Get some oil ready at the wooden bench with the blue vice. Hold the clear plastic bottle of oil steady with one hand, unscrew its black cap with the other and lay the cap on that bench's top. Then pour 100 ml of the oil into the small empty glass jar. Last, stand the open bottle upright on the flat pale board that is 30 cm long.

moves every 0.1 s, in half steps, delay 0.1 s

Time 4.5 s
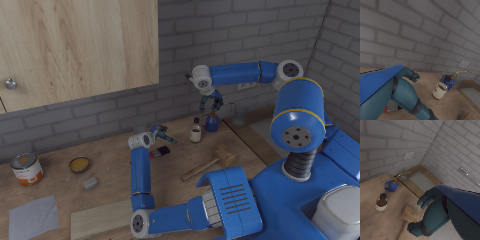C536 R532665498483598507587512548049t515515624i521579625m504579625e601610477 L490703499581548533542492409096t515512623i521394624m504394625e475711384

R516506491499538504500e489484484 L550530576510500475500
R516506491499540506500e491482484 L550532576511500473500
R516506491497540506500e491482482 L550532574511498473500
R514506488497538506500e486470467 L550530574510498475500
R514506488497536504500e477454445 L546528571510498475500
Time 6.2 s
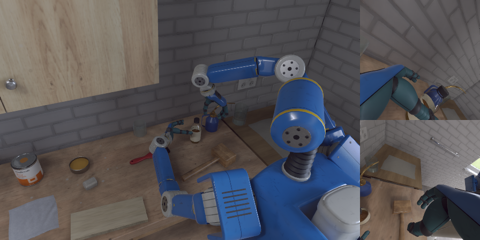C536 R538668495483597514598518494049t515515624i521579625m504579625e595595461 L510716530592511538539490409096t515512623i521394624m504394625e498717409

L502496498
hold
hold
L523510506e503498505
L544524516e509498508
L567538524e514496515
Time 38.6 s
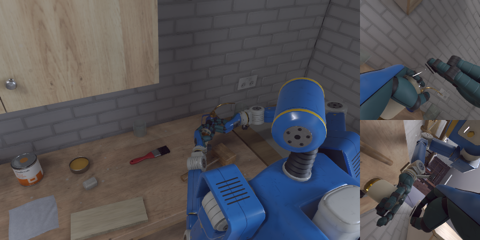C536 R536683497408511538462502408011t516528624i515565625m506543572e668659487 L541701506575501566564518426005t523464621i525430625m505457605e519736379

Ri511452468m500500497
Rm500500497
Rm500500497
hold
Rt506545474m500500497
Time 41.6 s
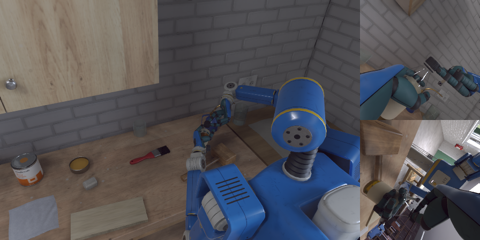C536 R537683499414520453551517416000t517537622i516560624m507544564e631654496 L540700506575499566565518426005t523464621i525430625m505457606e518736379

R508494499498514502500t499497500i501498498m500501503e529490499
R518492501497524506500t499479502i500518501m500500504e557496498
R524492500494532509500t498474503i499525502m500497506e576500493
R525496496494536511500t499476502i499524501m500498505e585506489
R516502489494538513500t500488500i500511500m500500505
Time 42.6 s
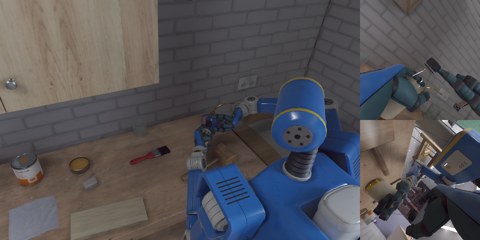C536 R542683498400502499501514401040t515509625i515585625m507543575e660657491 L541701506575501566564518426005t523464621i525430625m505457606e519736379

R503504480493538515500
R503504482493538515500
R501506482493538517500
R501504482495536517500
R501504480495536517500
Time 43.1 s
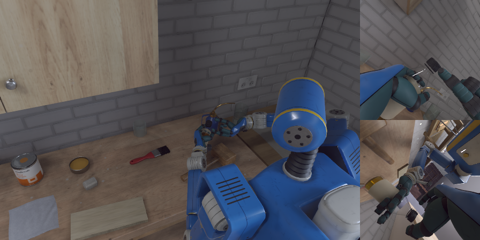C536 R543685495406489531468506405040t515509625i515584625m507543575e672666484 L541701506575501566564518426005t523464621i525430625m505457605e519736379

R501504482495534515500
R500504486496528511500
R500500490497518508500
hold
R499498496500502502500
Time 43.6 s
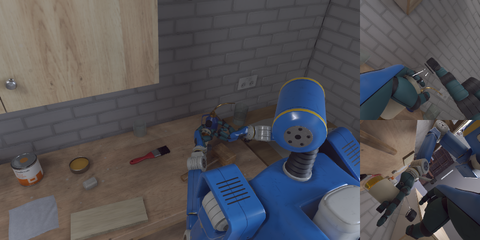C536 R544686493417482552447498415040t515509625i515584625m507543575e677685475 L541701506575501566564518426005t523464621i525430625m505457605e519736379

R498498498
hold
hold
Rt500498500i500503501m499500504
Rt500492500i502510501m498505522
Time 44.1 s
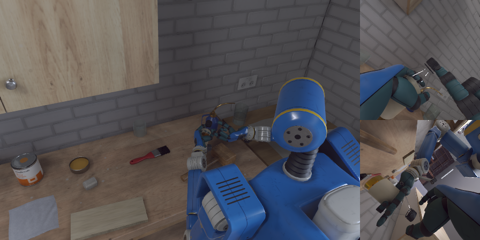C536 R544686494417481552447498415040t515509625i515584625m507543575e677686474 L541701506575501566564518426005t523464621i525430625m505457605e519736379

Rt500484500i504517500m498528544
Rt500482498i505517498m499552543
Rt500487498m502552526
Ri502504499m499533506
Rm499518500
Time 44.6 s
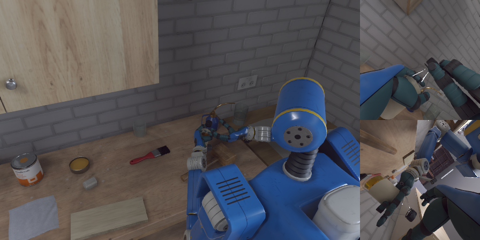C536 R544686494417482552447498415092t515490624i520605624m505589625e677686474 L541701506575501566564518426005t523464621i525430625m505457606e519736379

hold
R496496499t500504501i500497501m499501500
R481492507m500497500
R460488519t500503501
R444484531
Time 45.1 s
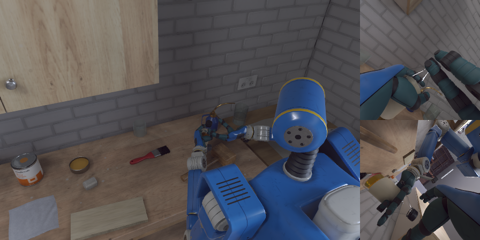C536 R541685495417481552447498415096t515491624i521603625m504603625e676686475 L541701506575501566564518426005t523464621i525430625m505457605e519736379

R435484537
R437484534
R446484527
R460486519
R471490513
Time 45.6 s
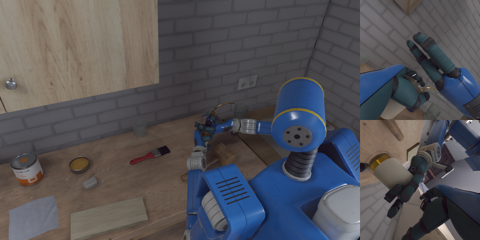C536 R527682504417481552447498415096t515492624i521603625m504602625e662685484 L541701506575501566565518426005t523464621i525430625m505457605e519736379

R483494507
hold
hold
hold
hold
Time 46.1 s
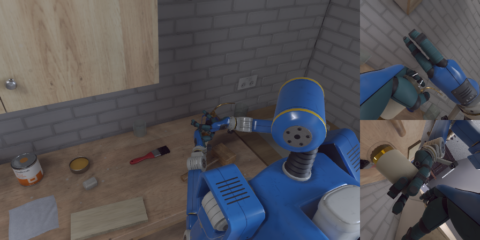C536 R524682505417482552447498415096t515492624i521603625m504602625e658684486 L541701506575501566565518426005t523464621i525430625m505457605e519736379

hold
Ri500496500m500484500
Ri501483503m500475500
Ri501471503m499481503
Ri502471500m500474493
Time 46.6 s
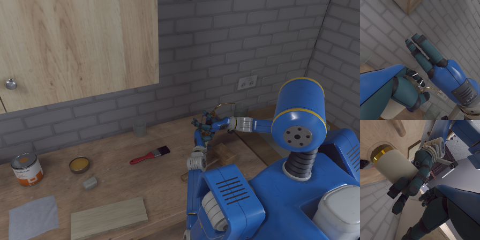C536 R524681505417482552447498415081t515492624i522592627m504584626e658684486 L541701506575501566565518426005t523464621i525430625m505457605e519736379

Ri500471497m501474491
Ri499472493m501475489
Ri497474490m501478486
Ri498481490m500480484
Ri498485489m501483482
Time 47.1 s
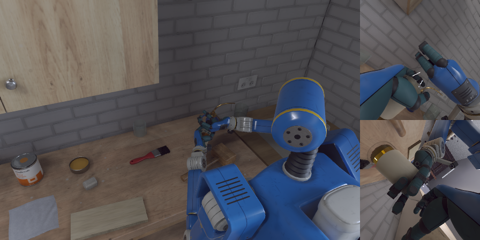C536 R524682505417482552447498415039t515492624i520545620m505546611e658684486 L541701506575501566564518426005t522464621i525430625m505457605e519736379

Ri498486488m500486481
Ri499488488m500490482
Rm500495485
Rm500500489
Rm500502491
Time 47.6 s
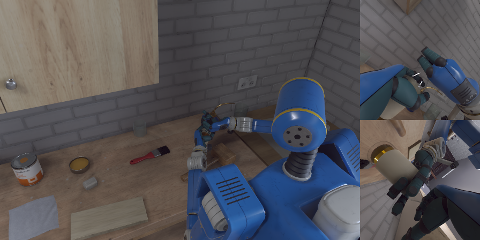C536 R524682505417481553447498415021t515492624i519528604m505528583e658685486 L541701506575502566564518426005t522464621i525431625m505457605e519736379

Rm500503492
Rm500504493
Rm500505493
Rm500505494
Rm501505494
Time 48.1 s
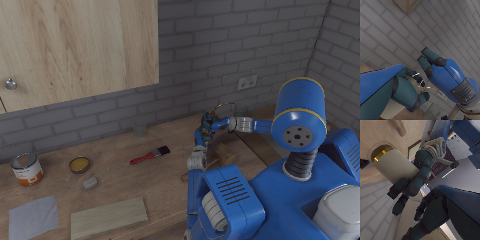C536 R524681506417481553447498415024t515492624i519528604m505533571e658685486 L541700506575502566564518426005t522464621i525431625m505457605e519736379

Rm501505494
Rm501505494
Rm500506495
hold
Rm499506496
